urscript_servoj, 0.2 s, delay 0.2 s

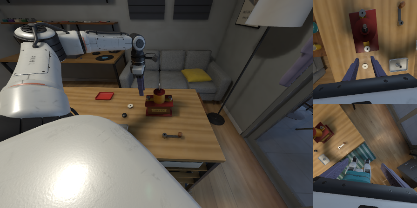R joints 154 10 -116 76 -28 99 -125, 370 -40 435, 0 0 -100, 0 -100 0, 128. L joints -33 107 28 93 104 -84 -33, 417 499 147, 0 0 -100, -70 -72 -1, 46. Torso joints 392. Base. Head 47 42. Camera 127 61 508, 51 54 -67, 73 -68 0
servoj([2.6792, 0.1692, -2.0319, 1.3186, -0.4926, 1.7313, -2.1747]) # right
rq_move(0) # right
servoj([-0.5696, 1.8699, 0.4968, 1.6188, 1.8128, -1.4659, -0.5809]) # left
rq_move(164) # left
set_torso([0.392])
set_base([0.000, 0.000, 0.0000])
set_head([0.8210, 0.7324])

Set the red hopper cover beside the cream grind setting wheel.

servoj([2.6794, 0.1705, -2.0318, 1.3204, -0.4922, 1.7299, -2.1743]) # right
servoj([-0.6477, 2.1270, 0.6350, 1.4955, 2.0149, -1.5220, -0.5185]) # left
rq_move(170) # left
set_base([0.000, 0.000, 0.0002])
